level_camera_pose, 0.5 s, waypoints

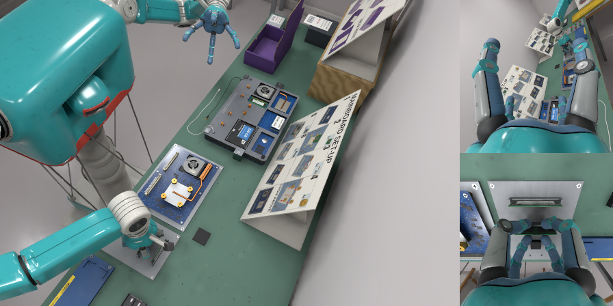R -164 834 244, 0 100 0, -95 0 -30, 26, tips 0 -20 123, 20 0 123, 0 20 123, -19 0 123. L -9 551 727, -7 7 -100, -100 -5 7, 126, tips 0 73 123, 73 0 123, 0 -73 123, -73 0 123. Base. Camera 866, 6 84 54, 100 -8 0
R459708311500600500405500470026t500500500i500500500m500500500r500500500 L498638432493507400400495507126t500500500i500500500m500500500r500500500 B500500500

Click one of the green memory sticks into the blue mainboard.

R459708311500600500405500470016t500505500i495500500m500495500r505500500
